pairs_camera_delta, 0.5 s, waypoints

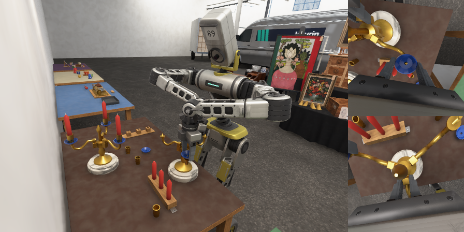R 80 137 947, -26 94 24, -53 -35 78, 17. L 59 161 799, -4 92 38, 41 36 -84, 55. Base. Camera 1418, 4 -92 -38

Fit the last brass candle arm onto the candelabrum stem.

R: position x=+0 y=+1 z=+0 grip=-17 | L: position x=+0 y=+11 z=+5 rotation rx=+0.3 ry=-0.4 rz=-0.5 grip=-6 | base forward=+0 left=+0 turn_left=+0.0
